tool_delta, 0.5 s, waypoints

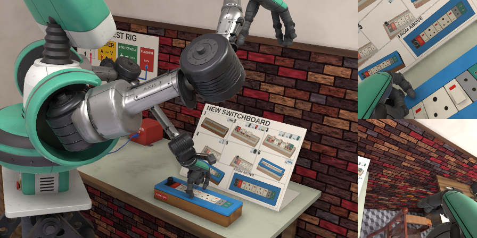R 210 137 1080, 0 100 0, 93 0 38, 96, tips 15 -12 123, 21 106 124, 4 106 125, -13 107 122, -28 104 102. L 108 686 1343, -1 100 -1, -57 -1 -82, 41, tips 15 -9 117, 15 -85 118, 6 -44 74, -10 -40 66, -22 -39 59. Base. Camera 744, 2 31 95, 100 -6 0

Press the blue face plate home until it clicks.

R501500501500500500500 L500500508500500500499t500500500i499501501m500500499r500500499l500500499 B500500500
